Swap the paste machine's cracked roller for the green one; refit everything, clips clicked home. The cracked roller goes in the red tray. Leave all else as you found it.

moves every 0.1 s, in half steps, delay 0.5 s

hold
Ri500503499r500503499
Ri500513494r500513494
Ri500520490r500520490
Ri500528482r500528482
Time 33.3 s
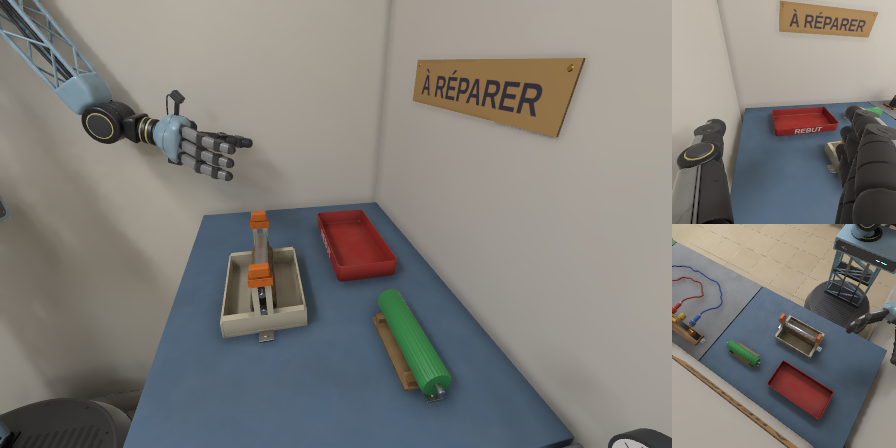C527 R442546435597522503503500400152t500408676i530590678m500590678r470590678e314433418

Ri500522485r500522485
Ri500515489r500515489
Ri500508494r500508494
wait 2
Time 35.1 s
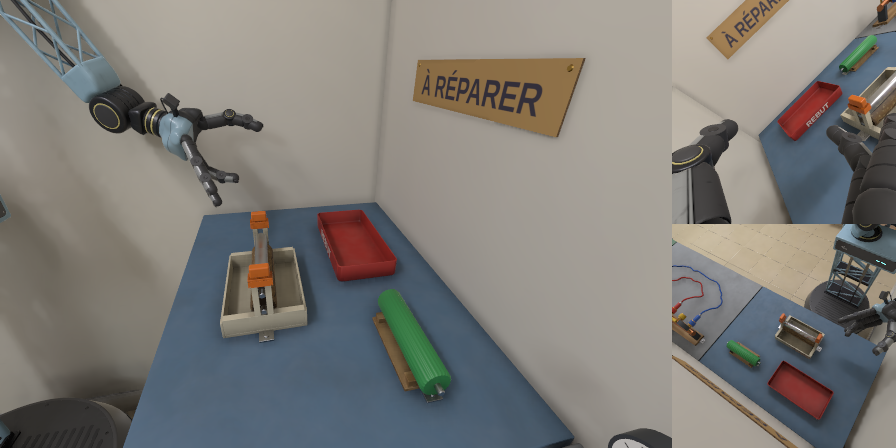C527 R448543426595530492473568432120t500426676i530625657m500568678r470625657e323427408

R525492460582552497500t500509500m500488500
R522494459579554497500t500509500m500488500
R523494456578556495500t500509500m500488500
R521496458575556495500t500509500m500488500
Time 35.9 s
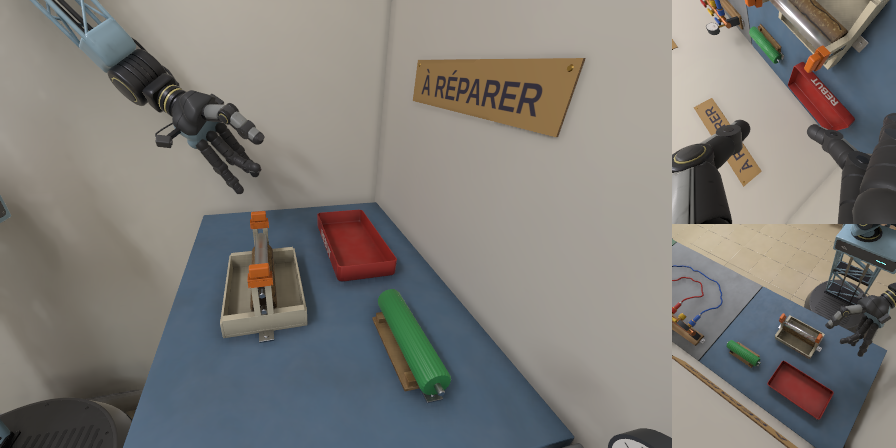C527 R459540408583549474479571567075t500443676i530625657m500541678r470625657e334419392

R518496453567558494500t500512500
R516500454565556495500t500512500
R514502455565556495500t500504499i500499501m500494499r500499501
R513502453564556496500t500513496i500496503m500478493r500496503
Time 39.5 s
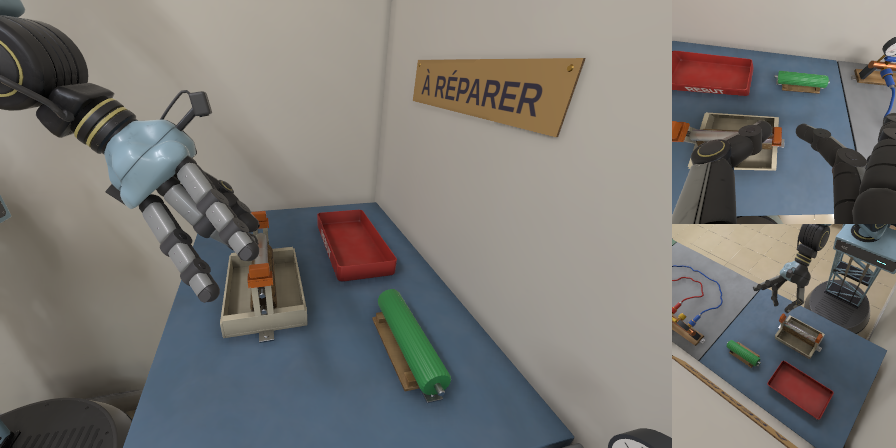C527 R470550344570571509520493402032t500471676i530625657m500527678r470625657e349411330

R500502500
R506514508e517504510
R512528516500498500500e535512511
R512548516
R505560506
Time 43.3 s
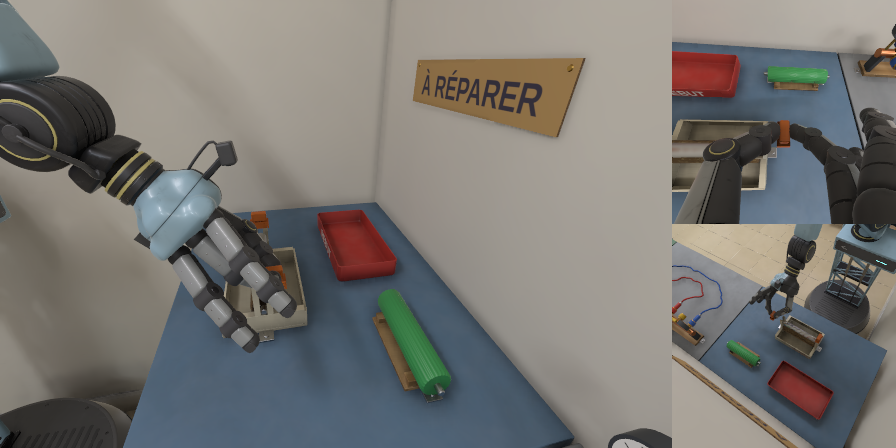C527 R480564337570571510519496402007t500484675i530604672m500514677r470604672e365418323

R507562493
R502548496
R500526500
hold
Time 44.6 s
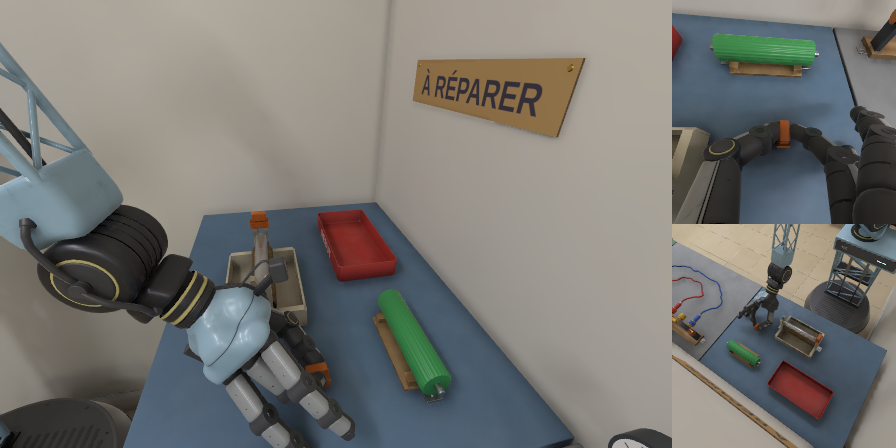C527 R495591322570570509518495402007t500484675i530595676m500514677r470595676e393440309

Rt500493500i500508496m500506500r500506497
R500500500t500488500i500517491m500511500r500521488
R500482500t500490500i500517491m500509500r500519489
R498456501t500494500i500516490m500505500r500523484
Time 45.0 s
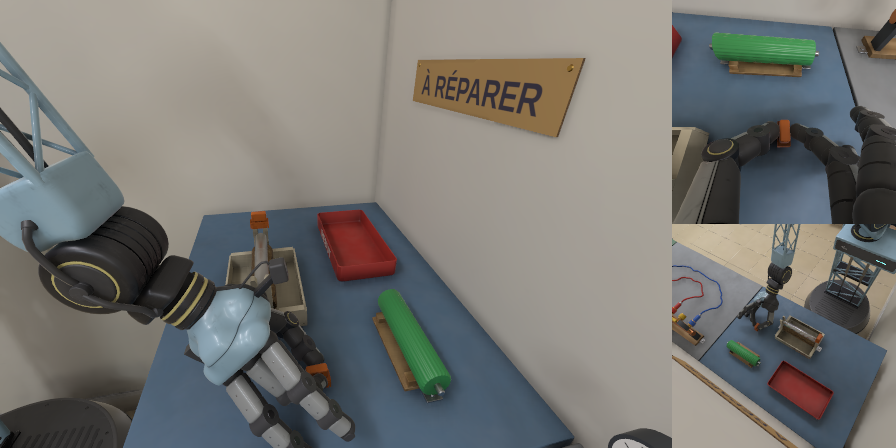C527 R495592322571570509518495402012t500482675i530595676m500517678r470595676e394440309

R493430510i500514489
R488416524i500511491r500509493
R480418547i500508493
R466428566r500501499
R461442583
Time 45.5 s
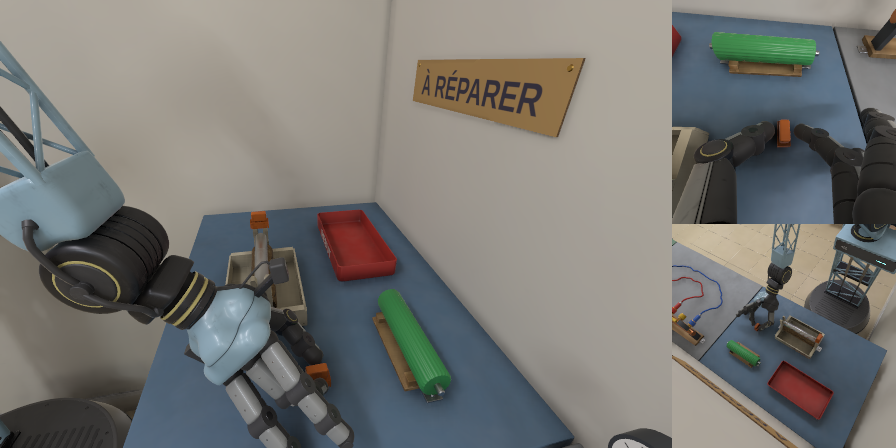C527 R495591322570570509518495402029t500473675i530609669m500525678r470611668e393439309

R457452588
R455462592
R454468593
R455470594e454474553
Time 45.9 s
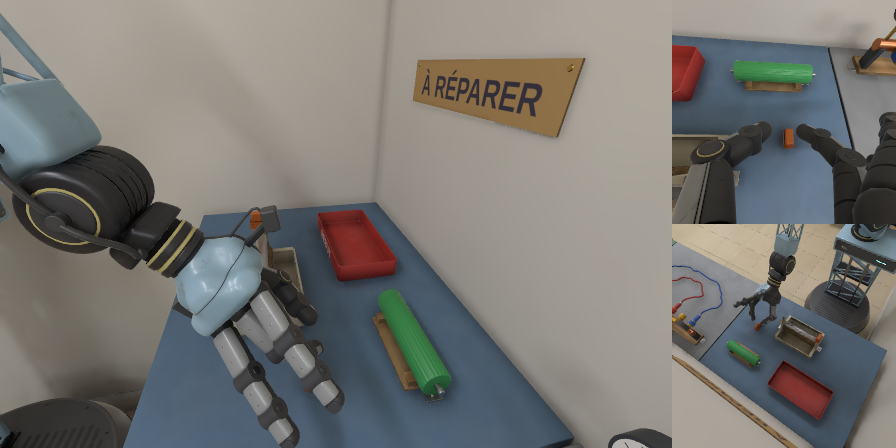C527 R492574327571570509518495402032t500471675i530622659m500527678r470624657e381429314

R456468593501500502500e455478537
R455468592e455478530
R454468593e455480530
R452472594500498500500e460484527
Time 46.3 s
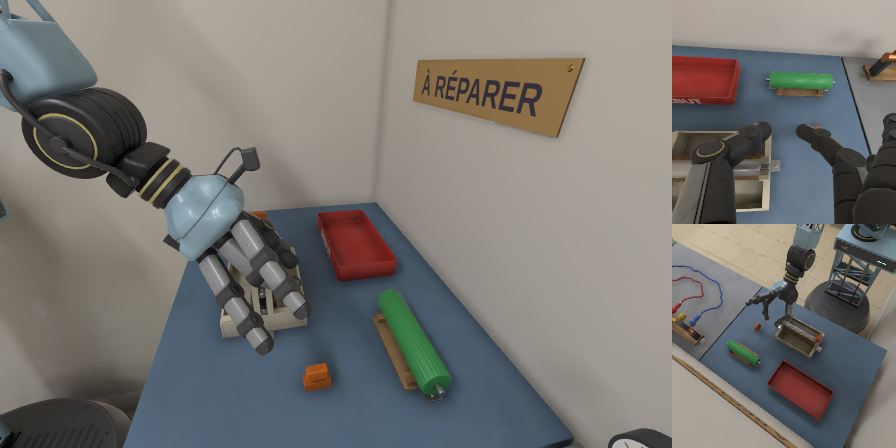C527 R483564345571570509518495402032t500471675i530624657m500527678r470624657e370420329

R455476592e466488522
R458492585e483496525
R464512576
R476538552
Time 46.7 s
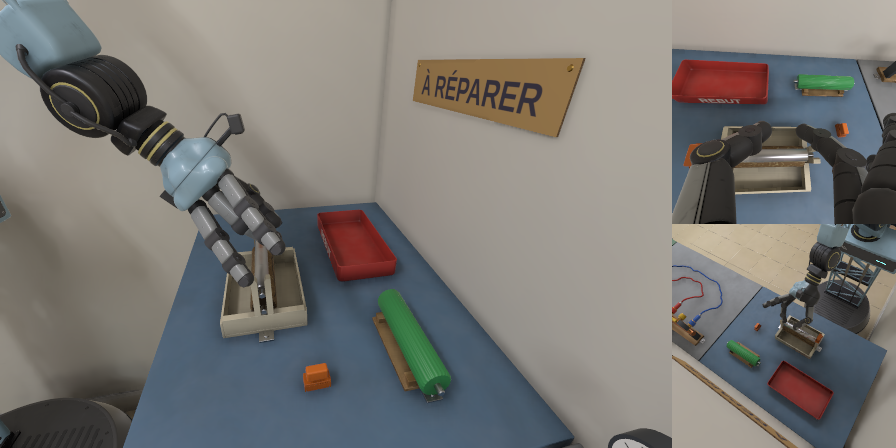C527 R474557365570570509517496402032t500471675i530624657m500527678r470624657e360414339

R487556527
R496556508
R500544503
R500526500
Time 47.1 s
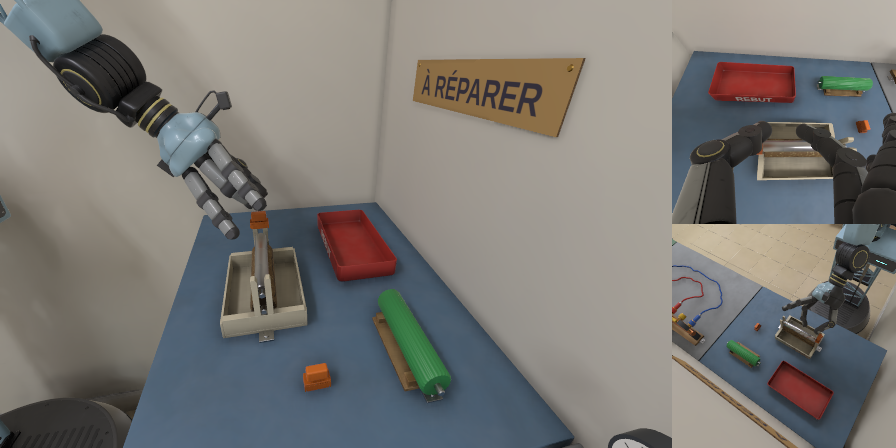C527 R464552385571570510518496402032t500471675i530624657m500527678r470624657e354412345

hold
hold
hold
R501504502501500502500m500499500
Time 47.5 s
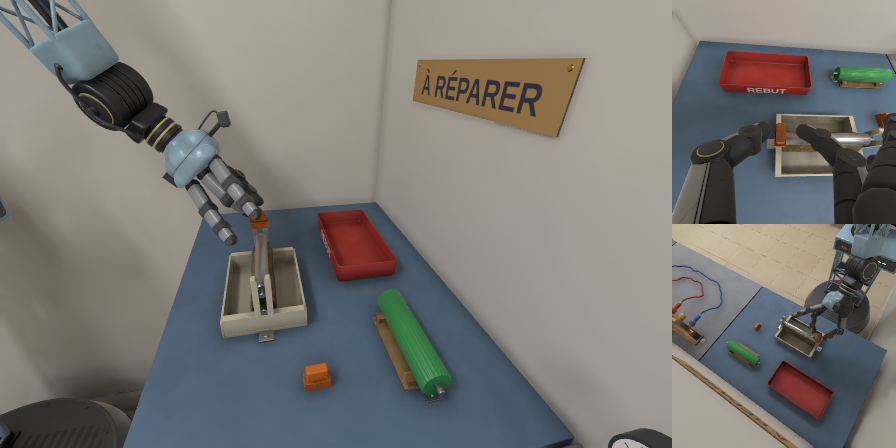C527 R461562392570570510518496402032t500471675i530624657m500527678r470624657e363416348

R502506503t500504500m500496500
hold
Rm500496500
Rt500504500m500496500
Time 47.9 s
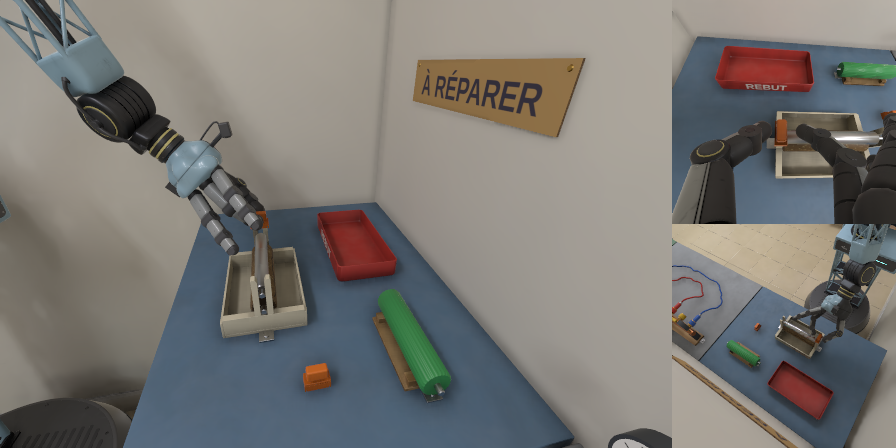C527 R461566392570570510518496402032t500471675i530624657m500527678r470624657e366418348

R500500500m500496500
Rt500504500m500496500
Rm500496500
Rt500504500m500496500
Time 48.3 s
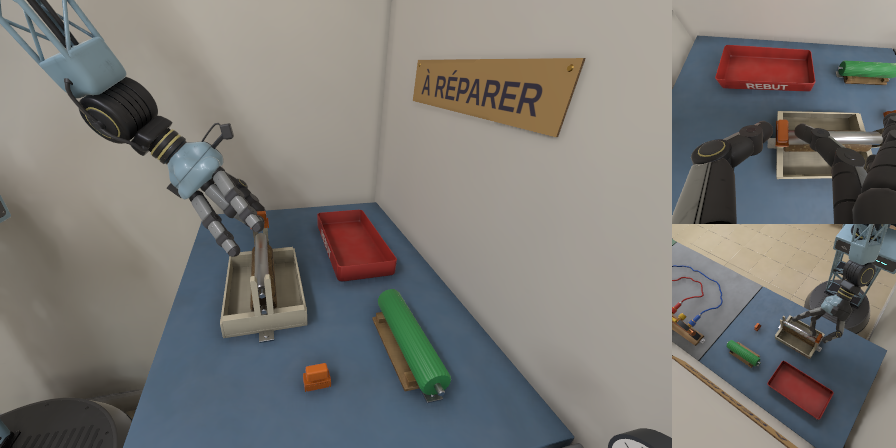C527 R461566393570571510518496402027t500473675i530624657m500524678r470624657e367418348

Rm500496500
Rt500503500m500496500
Rt500499500m500496500
R500492500t500499500m500499500
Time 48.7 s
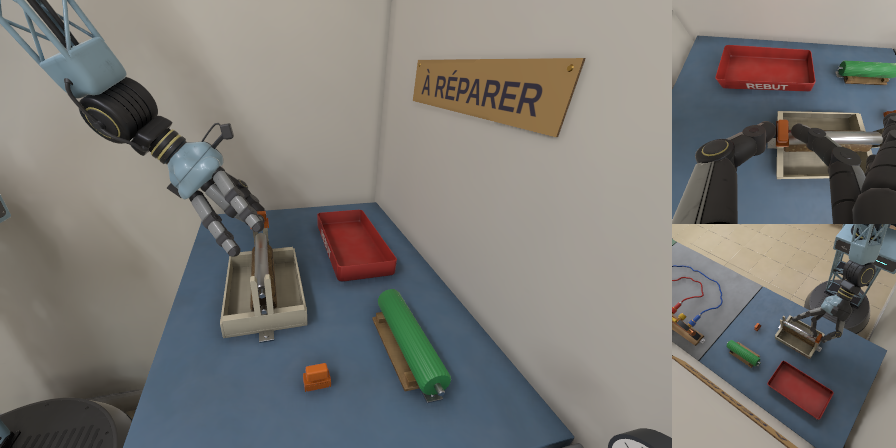C527 R461566393570571510518496402019t500477675i530624657m500520678r470624657e367418348

R500484500t500511496i500497503m500483492r500497503
R500474500t500523490i500494505m500466481r500493506
R502466499t500531484i500493506m500456470r500493506
R501448492i500492506m500458473r500492506
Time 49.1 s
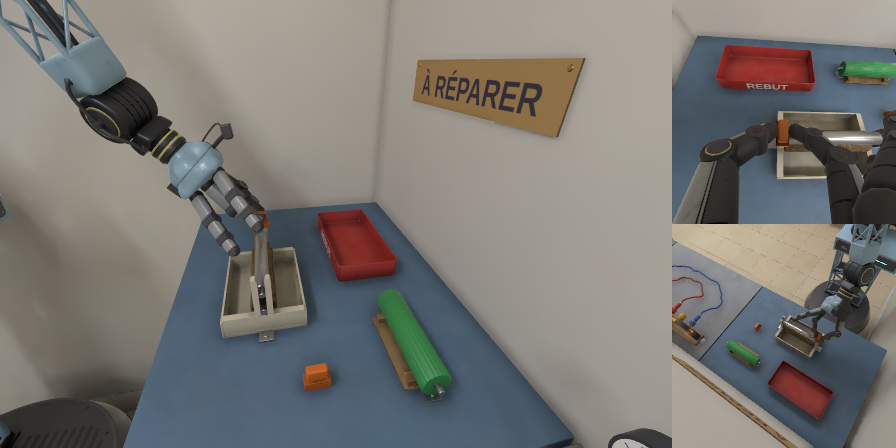C527 R461566393570571511518496402012t500480675i530624657m500516678r470624657e367418348

R502440482t500521490i500492506m500467480r500492506
R511452450t500523488i500492506m500464476r500492506
R521474420t500495504i500510492m500505504r500510492
R527500404t500497504m500502504e497498465
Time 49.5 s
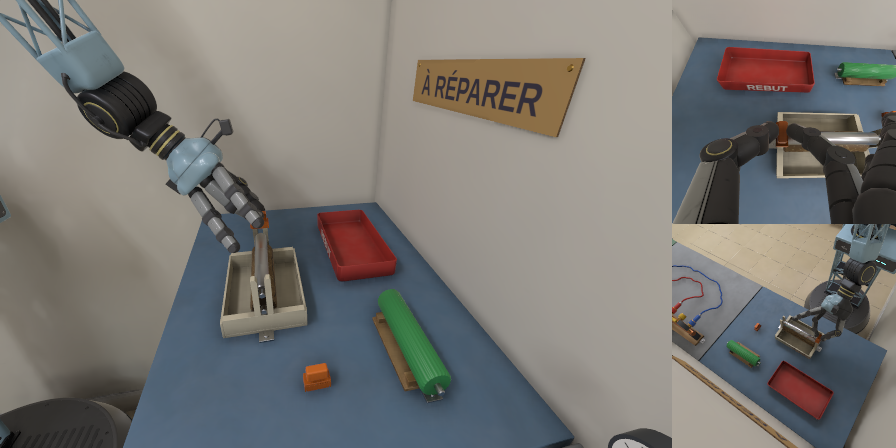C527 R461564393570571510518496402007t500482675i530622659m500512677r470622659e364417348

R526514402t500498503i500511491e512504469
R524522404t500502501m500499501e520506470
R518518423t500505500m500498500e520506476
R509510461t500504499m500497499e509504489
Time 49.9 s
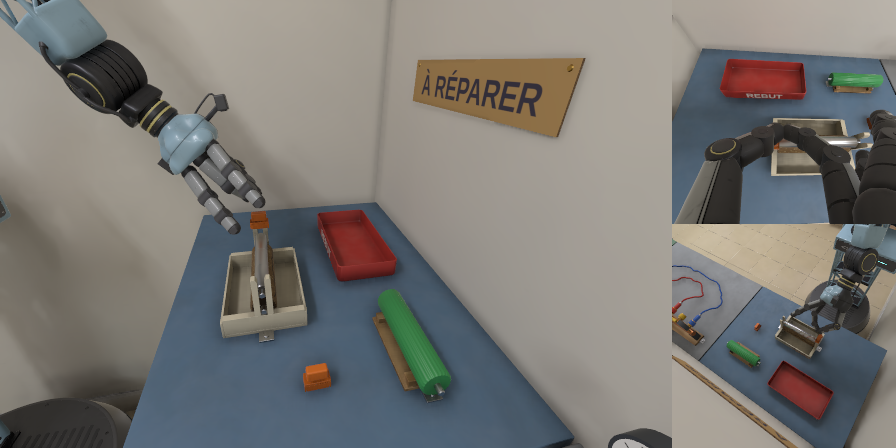C527 R462553388570571511518496402000t500489672i530613666m500505674r470612667e353412346

Rt500513494i500496503m500478489r500496503e502502499
Ri500493506m500478489r500493506
Rt500506497i500492506m500488495r500493506
Rt500501499i500493505m500496498r500493505
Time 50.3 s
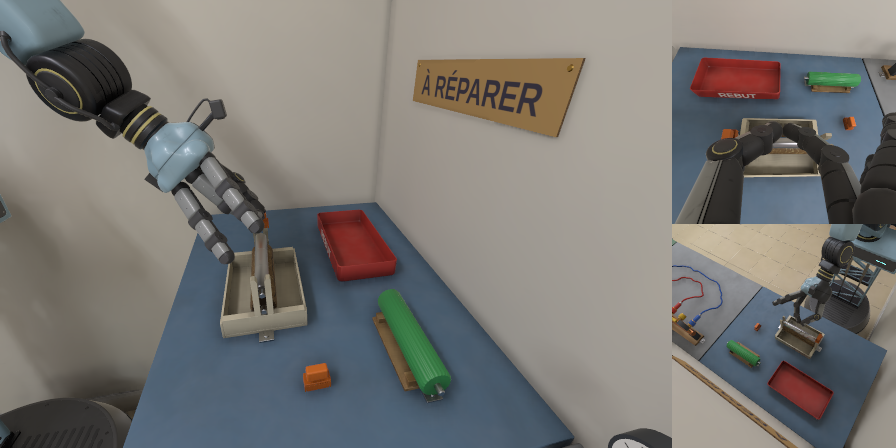C527 R467555367570571511519496402000t500486676i530624657m500508678r470624657e355412338

R496498515t500497499i500498502m500501499r500497502
R490494534t500489500i500504497m500511500r500503497
R485490558t500484500i500507494m500519500r500509493
R481486573t500484501i500508494m500519501e486496528
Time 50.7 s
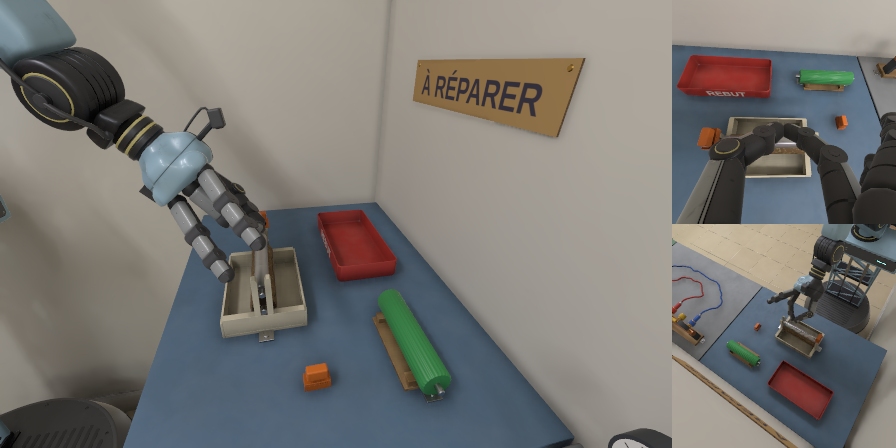C527 R469556362570571511518496402000t500489675i530621659m500506678r470621660e356413337

R480488581t500490500r500505496e491498521
R478492582t500495500e494500526
R480502578m500501500r500501499
R483516569
